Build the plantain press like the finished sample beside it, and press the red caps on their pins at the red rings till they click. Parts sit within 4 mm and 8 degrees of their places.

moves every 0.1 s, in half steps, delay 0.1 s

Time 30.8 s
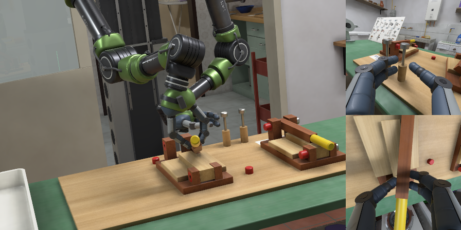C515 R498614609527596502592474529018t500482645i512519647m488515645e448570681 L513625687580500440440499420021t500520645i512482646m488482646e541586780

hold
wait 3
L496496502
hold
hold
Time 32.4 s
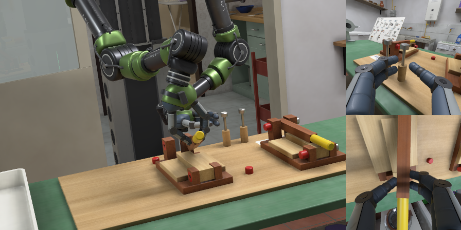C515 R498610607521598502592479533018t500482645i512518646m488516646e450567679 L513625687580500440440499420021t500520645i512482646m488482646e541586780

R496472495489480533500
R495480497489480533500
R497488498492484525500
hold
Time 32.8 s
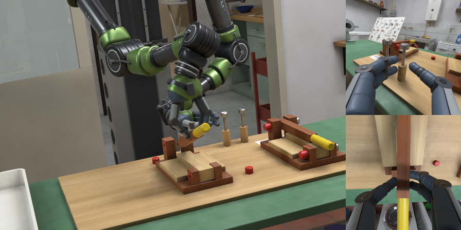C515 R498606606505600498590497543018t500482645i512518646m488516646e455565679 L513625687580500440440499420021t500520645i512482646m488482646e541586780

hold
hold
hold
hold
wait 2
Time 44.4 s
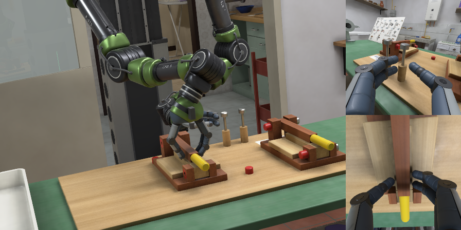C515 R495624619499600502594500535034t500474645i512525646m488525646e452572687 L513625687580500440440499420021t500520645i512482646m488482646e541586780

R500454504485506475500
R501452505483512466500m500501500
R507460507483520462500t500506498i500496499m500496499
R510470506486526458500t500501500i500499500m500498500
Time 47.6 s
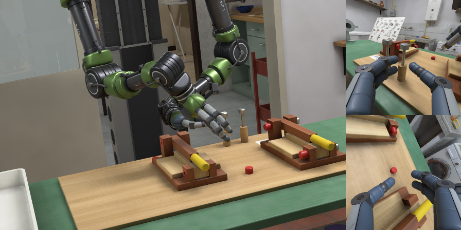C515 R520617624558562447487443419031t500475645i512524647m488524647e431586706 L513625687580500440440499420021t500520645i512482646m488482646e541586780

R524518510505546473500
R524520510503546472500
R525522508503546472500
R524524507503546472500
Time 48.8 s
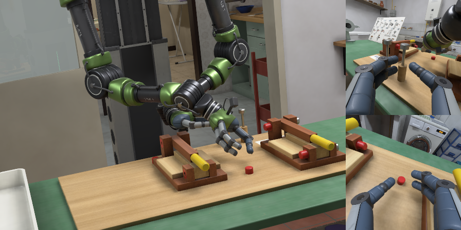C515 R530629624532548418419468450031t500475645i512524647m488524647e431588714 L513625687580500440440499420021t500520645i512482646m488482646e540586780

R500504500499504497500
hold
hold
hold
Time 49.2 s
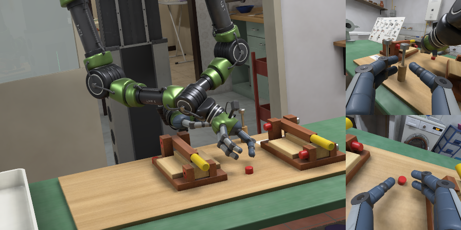C515 R530630624530547417417470453031t500475645i512524647m488524647e431588714 L513625687580500440440499420021t500520645i512482646m488482646e540586780

R500508496 L506498494501500498500
R503516488 L514496488
R505526480 L527496479
R507530474 L533496476
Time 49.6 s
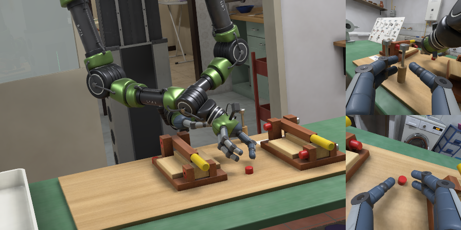C515 R531633622530547417417470453031t500475645i512524647m488524647e432587713 L515625685580500440440500420021t500520645i512482646m488482646e540586782

R508530475 L533498476
R506526478 L529498480
R503518483 L521498485
R502512489 L515498490
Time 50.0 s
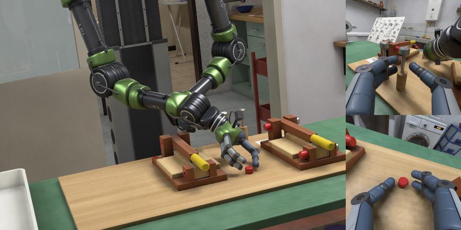C515 R532637618530547417417470453031t500475645i512524647m488524647e435586709 L520624681580500440440500420021t500520645i512482646m488482646e538586786

R501506494
hold
R500500500 L500500500
hold
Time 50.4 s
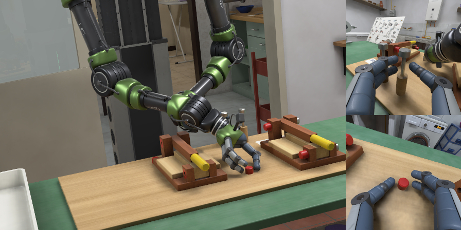C515 R533638617530547417417470453031t500475645i512524647m488524647e436586709 L521624681580500440440500420021t500520645i512482646m488482646e537586786

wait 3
Rt500504500i500495500m500496500 Lt500496500i500503500m500503500
Rt500512500i500488500m500488500 Lt500495500i500504500m500504500
Rt500503499i500497499m500498499 Lt500495500
Rt500508497i500493498m500494498 Lt500495500i500504500m500504500
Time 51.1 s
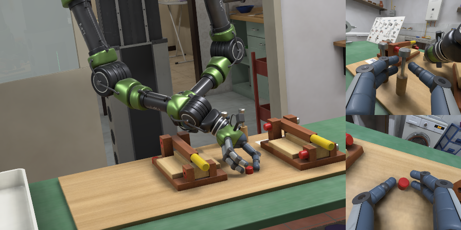C515 R533638617530547417417470453018t500482645i512517647m488518647e436586708 L521625681580500440440500420014t500516645i512484646m488484646e537586786

Rt500511496i500491497m500491497 Lt500495500i500504500m500504500
Rt500509497i500493498m500492498 Lt500495500i500504500m500504500
Rt500504500i500497500m500493499 Lt500495500i500504500m500504500
Rt500502500m500491498 Lt500500499i500504500m500504500
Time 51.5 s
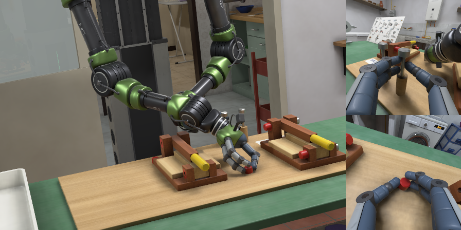C515 R533638617530547417417470453011t500486643i512510644m488518646e436586708 L521625681580500440440500420006t500511646i512488646m488488646e537586786

Lt500496498i500503499m500503499
Rt500505498i500499499m500491497 Lt500491495i500506497m500506497
R497494501t500506498i500498499 L499496502t500486494i500508496m500508496
R497478501507504497500m500491497 L499484502
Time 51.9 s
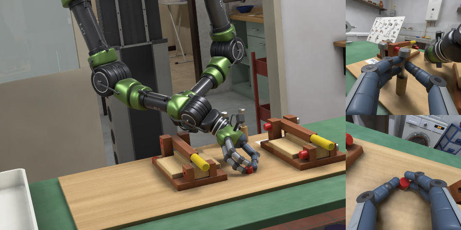C515 R533638617530547417417470453011t500485644i512510645m488517647e436586708 L521625681580500440440500420003t500510645i512489646m488490646e537586786

R496456500514510497500t500506498 L499468502i500509496
R484438495523518493500m500490497 L497448501t500489495m500509496
R473430491530524490500i500499500 L497432501
R459432487535530489500t500507498 L498424496501498503500
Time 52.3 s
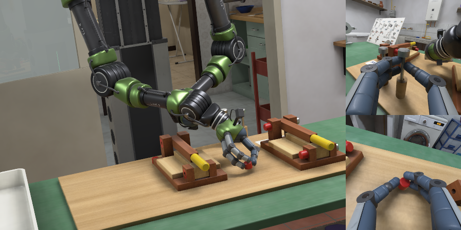C515 R532632617527553419414475455010t500485644i512509644m488517647e435586709 L521620681580500440440500420002t500509644i512489646m488489646e539585788

R454438484538532488500m500489496 L500426488500496507500
R448444482538532488500i500499500 L503448472502492520500
R448448482538532488500m500488496 L506474452502486532500
R447452479538532488500t500507498i500498500 L509496440503482542500
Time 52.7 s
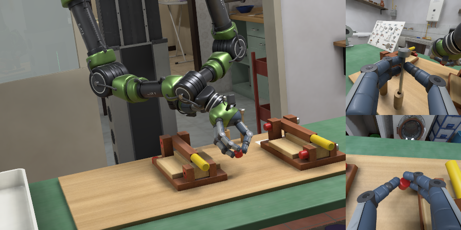C515 R525623615518567428406489466010t500486644i512508644m488517647e434586707 L522610678581506442442497418002t500509644i512489646m488489646e537585789

R447458479539532486500t500508497i500498499m500487495 L509508435505482545500
R445464478541532487500 L510512434504482547500
R446470481541532487500t500509497m500486495 L509514435504482547500
R446476481540532489500i500499500 L510512438503482549500
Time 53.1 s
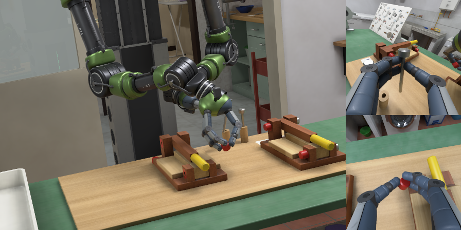C515 R516617611512580441402501482008t500486644i512506643m488517647e434585704 L523612668583527451453487413002t500509644i512489646m488489646e529588783

R446480481538532488500 L510512441503482549500
R447486479538532488500 L510512441501482548500
R447490479538532488500m500485495 L510512441501482548500
R447494479538532488500 L510514441501480548500t500490496
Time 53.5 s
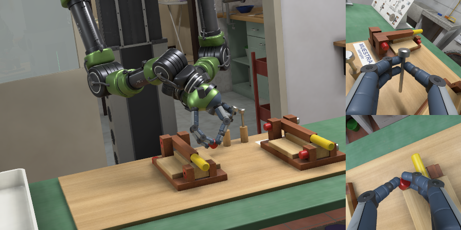C515 R508615608509590457400510500008t500486645i512505644m488517647e434584699 L525614659578548460467478408002t500509644i512489646m488489646e522590775

R447496479540532489500 L512514442501480548500
R446498481540530489500 L513514440503480549500
R446500481541532487500 L514516438503482549500
R446502481539532486500 L515516434504482547500
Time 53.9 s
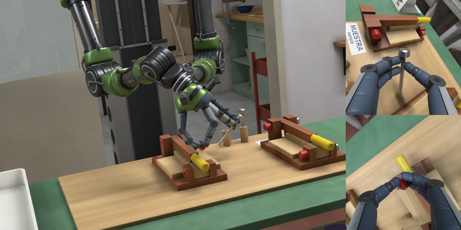C515 R500615605509597476403514520008t500486645i512505644m488517647e433582694 L527618649566568469484472405003t500509645i512489646m488489646e517591765

R444506480538532488500 L514516431504482547500
R445510478538530488500 L516518428507480546500
R445514478538530488500 L516518423509482547500
R446520481538532488500 L518520420510482548500
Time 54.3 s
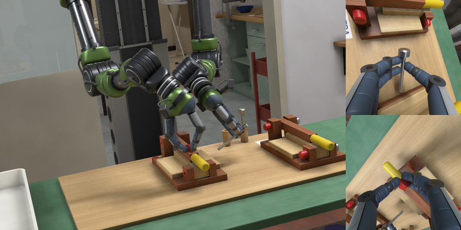C515 R491616602513599494409514539008t500486645i512505644m488517647e431580688 L529621638550584477501473404003t500509645i512489646m488489646e515590751

R446526481538532488500 L518520420510484548500
R446530481538532488500 L518520424509482547500
R446536481541532487500 L516520428506482548500
R446538481539532486500 L506524433506482548500
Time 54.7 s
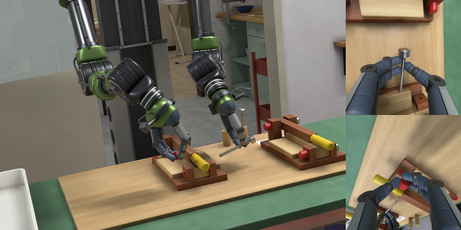C515 R483620599521597512418510556008t500486645i512505644m488517647e428578683 L531625626528595486516481403003t500509645i512489646m488489646e516587735

R449542483539532486500 L495528439505482545500
R457546486538530488500i500499500m500484494 L483528455504486535500
R470550491537530490500 L476524471503490523500
R489546498531524491500
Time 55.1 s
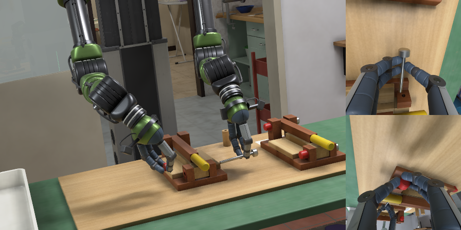C515 R476627597531591528429502571008t500486645i512505644m488517647e425575677 L530630616507599490528489405003t500509645i512489646m488489646e518583725

R507538504523518493500 L488506497
R512524507512512496500
L499498502499500502500
hold
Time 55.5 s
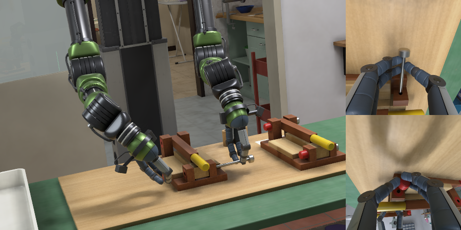C515 R476633597537585536437495577007t500486645i512504644m488517647e425573675 L528631615504599491530490405003t500509645i512489646m488489646e518583724

R501500503
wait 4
R502496501 L502498501
hold
hold
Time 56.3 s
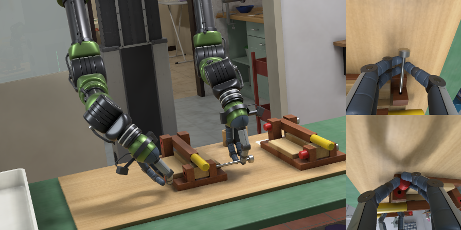C515 R477633597538585536437495578007t500486645i512504644m488517647e425573675 L528631615503599491530490405003t500509645i512489646m488489646e518582724

R501498503
L501498503
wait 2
R502498504501498498500 L499498502
R506496506 L497498501
R509496508502496497500 L494498499499502502500
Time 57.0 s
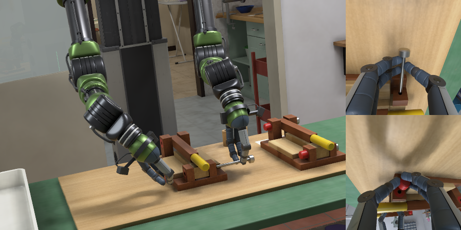C515 R477633597538585536437495577007t500486645i512504644m488517647e425573674 L528631615503599491530490405003t500509645i512489646m488489646e518582724

R514496508 L489498498
R515496509 L487498499
R514496508500500500500 L485498498
R512498507t500508497m500483493 L485498498
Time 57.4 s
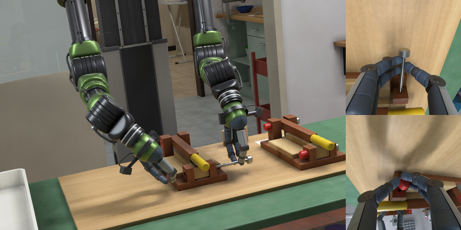C515 R479633598538584537436495577007t500486645i512504644m488517647e426573674 L526632614502599490529490405003t500509645i512489646m488489646e518582723

R510498506 L485498498
R510498506 L485498498t500491496i500510495m500510495
R510498506 L485498498
R510498506 L485498498
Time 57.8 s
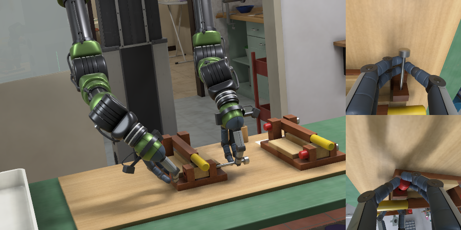C515 R481633599538585537436495577007t500486645i512504644m488517647e426573675 L524632614502599490529490405002t500509645i512490646m488490646e517582723

R509498505 L485498498
R509498505 L485498498
R509498505 L485498498
R509498505 L485498498
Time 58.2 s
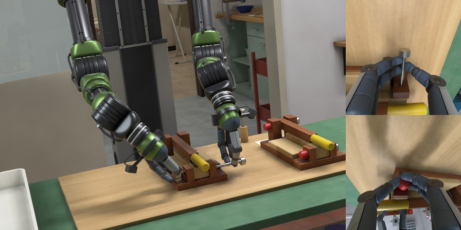C515 R482633599538585537436495577007t500486645i512504644m488517647e427573675 L521632613502599490529490405002t500510645i512490645m488490645e516582722

R509498505 L483498497
R509498505 L483498497
R510498506 L483498497
R509498505 L485498498
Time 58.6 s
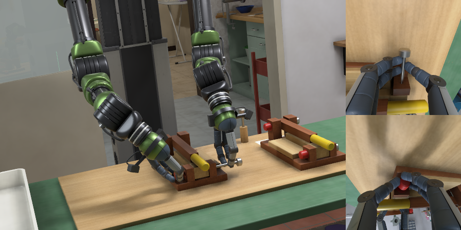C515 R484633599538585537436495577007t500486645i512504644m488517647e427573675 L519632612503599490529490405002t500510645i512490645m488490645e515581721

L485498498
L485498498
L486496496
L489496498
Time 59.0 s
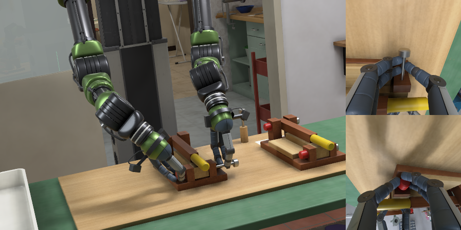C515 R484633600538585537436495577007t500486645i512504644m488517647e428573675 L517632611502599490529490405002t500510645i512490645m488490645e515581720

hold
hold
hold
Lt500492497i500507498m500507498
R502498501498498499500 Lt500497499i500503499m500503499
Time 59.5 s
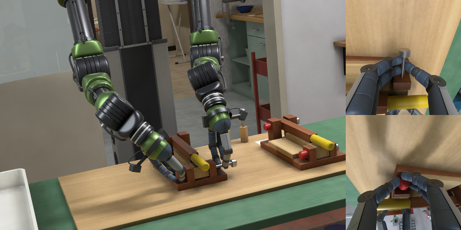C515 R484633600538585537436495577007t500486645i512504644m488517647e428573675 L516631611503599490529490405002t500510645i512490645m488490645e514581720

L502486504t500501500i500499500m500499500
L507476504t500502500i500498500m500498500
L526466504t500503500i500497500m500497500
L548468506498498499500t500505500
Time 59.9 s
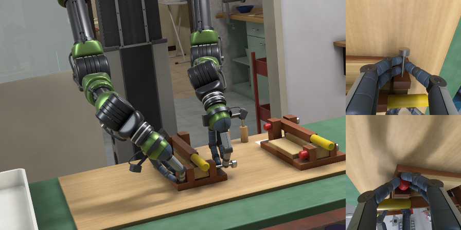C515 R484633599538585537435496576007t500486645i512504644m488517647e428573675 L516629611502599490529490405006t500511645i512489646m488489646e515581720

L569476507i500497500m500497500
L579488506t500503500
L567512506501498498500i500498501m500498501
L546530505
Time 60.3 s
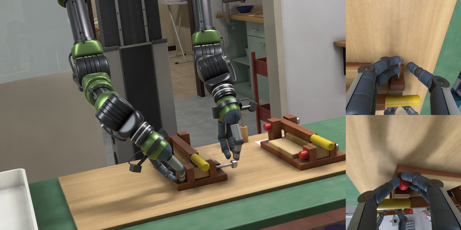C515 R484633600538585537435496576007t500486645i512504644m488517647e428573675 L526626612503599490530489405013t500516645i512485646m488486646e518581721

L518532501
L492524498
L475510494
L466504491
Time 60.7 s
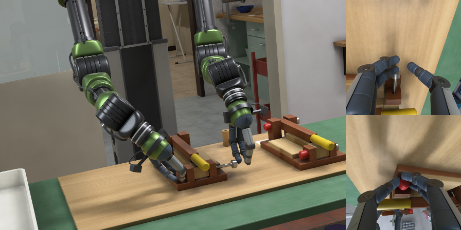C515 R485633599538585537435496576007t500486645i512504644m488517647e428573675 L529631612504599490531490405015t500516645i512484647m488484647e518581720

L461500490
L461498490
L461498490
L461498490
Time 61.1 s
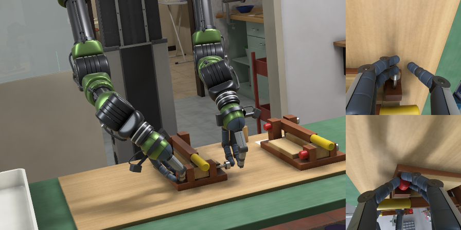C515 R485633600538585537435496576007t500486645i512504644m488517647e428573675 L523631610504599490530490405015t500516645i512484647m488484647e516580719

L467498492
L474498493
L483498497
hold
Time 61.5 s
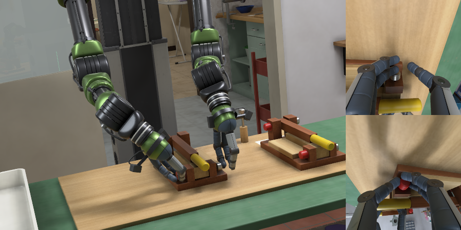C515 R484633599538585537435496576007t500486645i512504644m488517647e428573675 L519631608504599490530490405015t500516645i512484647m488484647e515579717

hold
hold
hold
Rt500504499m500491497
Rt500501500m500499500
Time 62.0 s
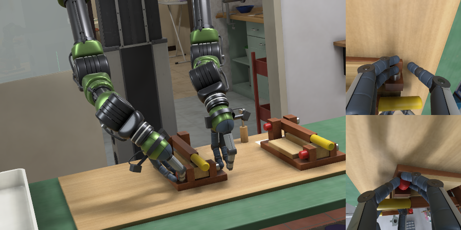C515 R484633599538585537435496576007t500486645i512504644m488517647e428573675 L518631608504599490531490405015t500516645i512484647m488484647e515579717

Rt500499500i500502500m500501500
Rt500498499i500503500m500503499
Rt500496499i500505500m500503499
Rt500494500i500511502m500505500
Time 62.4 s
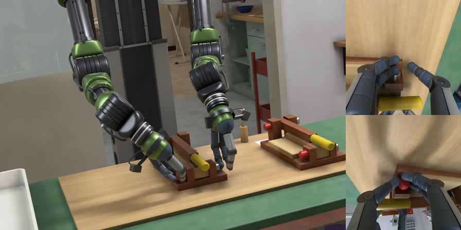C515 R485633599538585537435496576012t500484645i512506643m488519647e428573675 L518631608504599490530490405015t500516645i512484647m488484647e515579717

Ri500512502m500505500
Ri500510502m500506501
Ri500506502
Ri500504501m500505501
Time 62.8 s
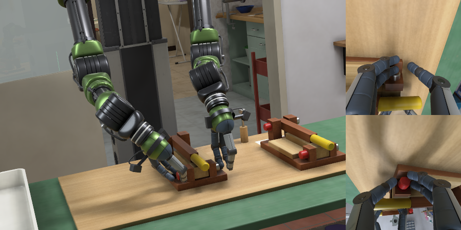C515 R485633599538585537435496576024t500479645i512518646m488522646e428573675 L518631608504599490531490405015t500516645i512484647m488484647e515579717

R493498503
R480498497
R469498497502500501500m500505501
R464496501503500502500
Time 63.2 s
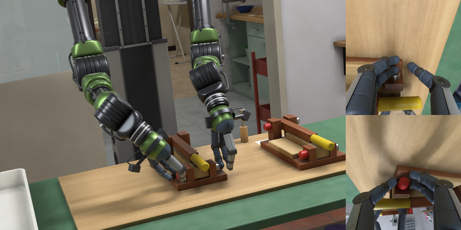C515 R483633599538585537435496576026t500478645i512521646m488523646e427573675 L518631608504599490531490405015t500516645i512484647m488484647e515579717

R465492511508500502500
R473486521511500505500
R483484525512500503500m500497500
R495486523510500503500m500495499
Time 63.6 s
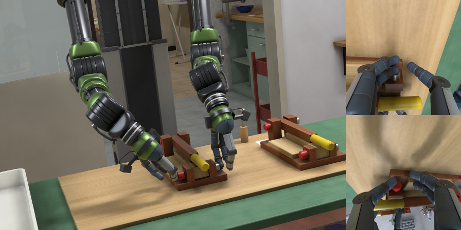C515 R478631601537583541436491576028t500478645i512521646m488526647e425573675 L518631608504599490530490405015t500516645i512484647m488484647e514579717

R503492518
R511494513503500502500m500497500
R513496510 L499498502
R514496508 L496498500
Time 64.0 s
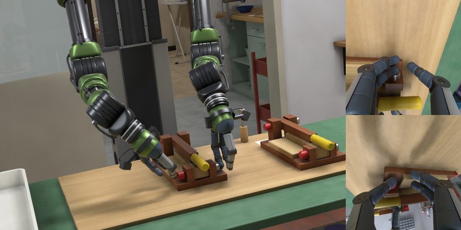C515 R478630603536582544436488576026t500478645i512521646m488521647e425574676 L518631608504599490531490405015t500516645i512484647m488484647e515579717

R513498506 L491498499
R513498506t500499501 L487498499
R515498507 L485498498
R518498509t500496502 L483498497
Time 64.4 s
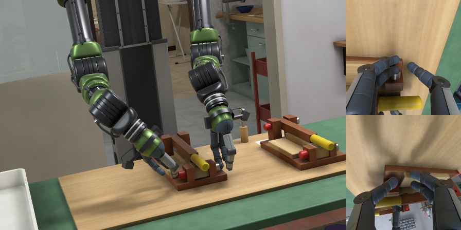C515 R480630603536583543436488576022t500482644i512521646m488521647e426574676 L517631608504599490530490405015t500516645i512484647m488485647e514579717

R517498510t500494502 L480498497
Rt500492502
Rt500490503
Rt500488503 L483498497498498503500
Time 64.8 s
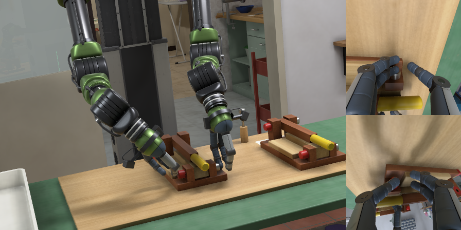C515 R480630603536583543437488577019t500484643i512521646m488521647e426574676 L517631608505599491530490405015t500516645i512484647m488485647e514579716

Rt500487504 Lm500499500
Rt500485504
Rt500484504
Rt500483504
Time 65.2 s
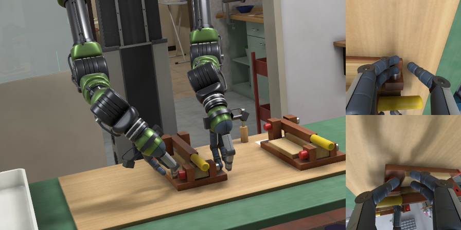C515 R480630603535583543437488577020t500484644i512521646m488521647e426574676 L517631608505599491530490405015t500516645i512484647m488485646e514579716

Rt500482504
Rt500481505
Rt500480505
Rt500479505
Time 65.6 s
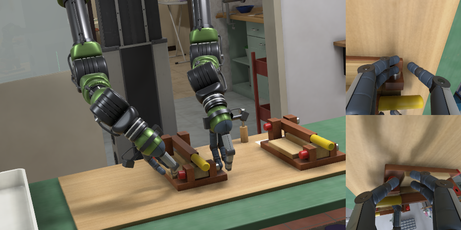C515 R480630603536583543437488577021t500483644i512521646m488521647e426574676 L517631608505599491530490405015t500516645i512484647m488484646e514579716

Rt500479504
Rt500478504
R518502509t500477504 L482498496
R520502510t500477504
R522502511t500476504 L477498495
R523502512 L475498494
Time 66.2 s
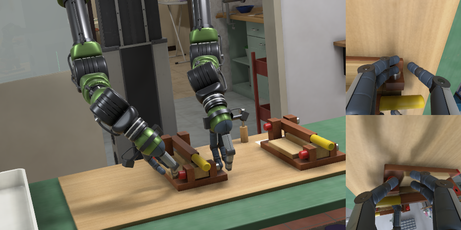C515 R480630603535583543437488577022t500482645i512521646m488521647e426574676 L517631608505599491530490405015t500516645i512484647m488484646e514578716

R525502513t500475504
Rt500474504
Rt500473504 Lm500500501
hold
Rt500472504
Rt500471504
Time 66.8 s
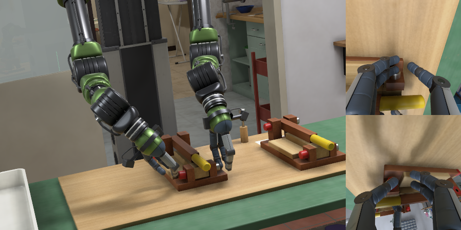C515 R480630603535584542437487577023t500481645i512521646m488521647e426574677 L517631608505599491529490405015t500516645i512484647m488485647e514578716

Rt500470504
R526500511 L474498493
R528500512t500469503 L472498492
R529500513 L470498491
R532500513t500468503 L467498492
R534500514t500467503
hold
Rt500466503 Lm500499501
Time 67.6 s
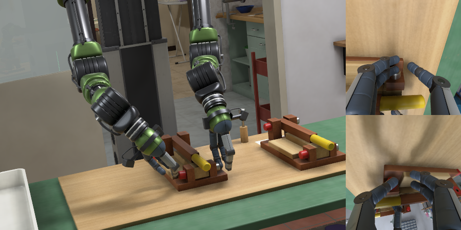C515 R480630603535584542438487577022t500481644i512521646m488521647e426574677 L517631608506599491529490405015t500516645i512484647m488485647e514578716

Rt500465503
hold
Rt500464503 Lm500499500
R531500514
R528500512 L472498492
R520500510 L478498494
R514500508 L483498497
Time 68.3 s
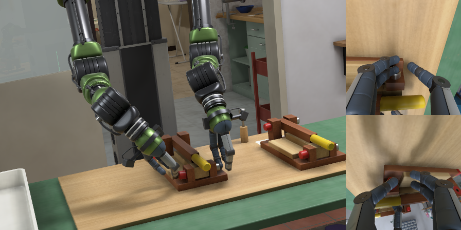C515 R480630604535584542438487577023t500481644i512521646m488521647e426574677 L517631608506599491529490405015t500516645i512484647m488485646e514578716

R509500505 L489498498m500499501
R503500502 L495498501
R498500499 L501498503m500498501
R493498496t500471502 L501498503
